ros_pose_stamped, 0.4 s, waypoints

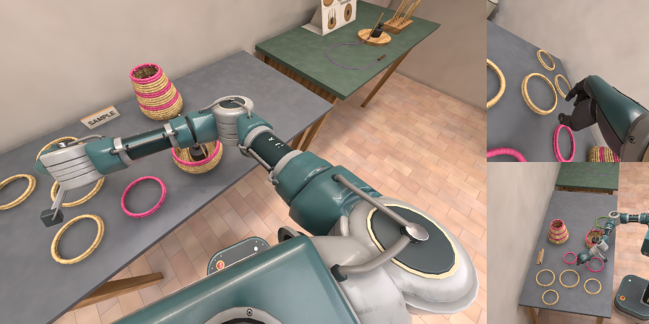R 485 327 124, 42 13 -90, 44 84 33, 17, tips 15 25 124, 15 69 125, 6 44 74, -10 40 66, -21 39 59. Base. Camera 116 -25 535, 47 -19 -86, -38 -93 0
pose: {position: {x: 0.4850, y: 0.3272, z: 0.1235}, orientation: {x: 0.260, y: 0.939, z: 0.121, w: 0.191}}
gripper: {position: 0.0171}
thumb: {thumb_x: 0.0151, thumb_y: 0.0245, thumb_z: 0.1243}
index: {index_x: 0.0155, index_y: 0.0695, index_z: 0.1249}
middle: {middle_x: 0.0063, middle_y: 0.0438, middle_z: 0.0744}
ring: {ring_x: -0.0098, ring_y: 0.0400, ring_z: 0.0661}
little: {little_x: -0.0214, little_y: 0.0391, little_z: 0.0594}
base: {forward: 0.0000, left: 0.0000, turn_left: 0.000}

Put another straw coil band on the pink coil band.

pose: {position: {x: 0.4971, y: 0.3568, z: 0.0531}, orientation: {x: 0.283, y: 0.932, z: 0.124, w: 0.193}}
gripper: {position: 0.0172}
thumb: {thumb_x: 0.0153, thumb_y: 0.0239, thumb_z: 0.1243}
index: {index_x: 0.0154, index_y: 0.0694, index_z: 0.1248}
middle: {middle_x: 0.0063, middle_y: 0.0438, middle_z: 0.0745}
ring: {ring_x: -0.0099, ring_y: 0.0404, ring_z: 0.0654}
little: {little_x: -0.0213, little_y: 0.0394, little_z: 0.0589}
base: {forward: 0.0001, left: 0.0003, turn_left: 0.000}
